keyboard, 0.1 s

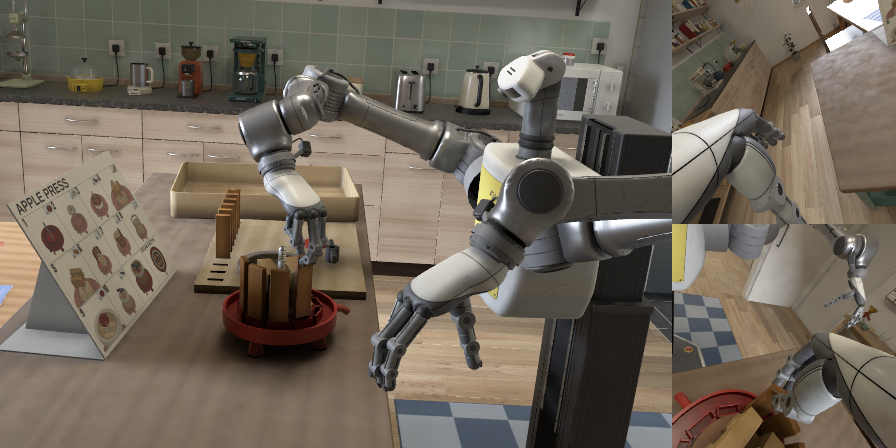R -29 441 1184, 2 100 -1, 60 -2 -80, 6, tips 17 40 134, 26 61 135, 7 62 135, -12 47 60. L 130 414 771, 0 100 0, 92 0 38, 104, tips 9 10 133, 25 -112 135, 6 -113 135, -11 -113 131. Camera 625, 2 31 95, 100 -6 0

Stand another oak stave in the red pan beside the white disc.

R> a1 f3 x6
